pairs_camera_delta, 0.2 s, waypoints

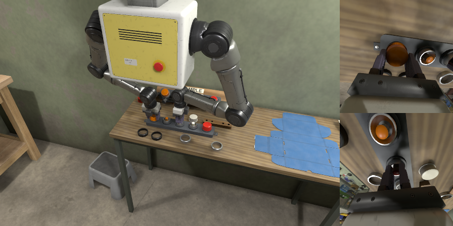R 56 38 1357, 1 79 61, 36 -57 74, 16. L -95 16 1387, 9 62 78, 95 19 -26, 47. Base. Camera 914, -1 -79 -61

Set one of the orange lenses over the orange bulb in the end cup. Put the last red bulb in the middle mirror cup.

R: position x=+0 y=+2 z=+1 grip=-6 | L: position x=+0 y=+2 z=+0 rotation rx=-0.1 ry=+0.0 rz=+0.0 grip=-5 | base forward=+0 left=+0 turn_left=+0.0
